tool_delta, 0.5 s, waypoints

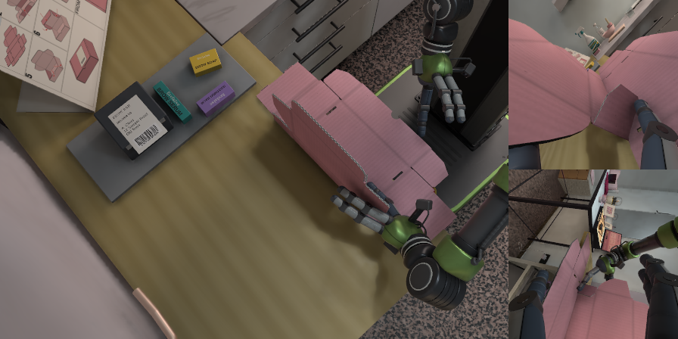R 282 1053 429, -1 18 -98, 23 -96 -18, 126, tips 0 -75 146, 12 74 147, -12 74 147. L 114 1044 284, -66 14 74, 52 79 32, 126, tips 0 70 147, 12 -74 147, -12 -74 147. Base. Camera 1996, -8 95 31, 100 9 0

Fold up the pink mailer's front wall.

R474534515500500500500t500501500i500500500m500500500 L496510502499498504500t500533480i500500500 B499500500
